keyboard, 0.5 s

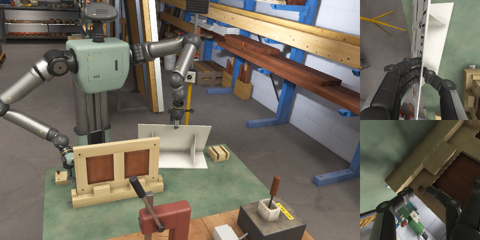R -424 937 1171, 57 49 -65, 72 -68 11, 26, tips 0 -23 145, 23 103 129, 0 21 147, -23 103 129. L 32 772 1491, -2 95 31, 8 31 -95, 0, tips 0 8 145, 23 -7 146, 0 -7 146, -23 -7 146. Base. Camera 1033, 3 44 90, 100 -7 0

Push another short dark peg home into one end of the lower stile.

R> d4 r1 w2 i1 e4 j1
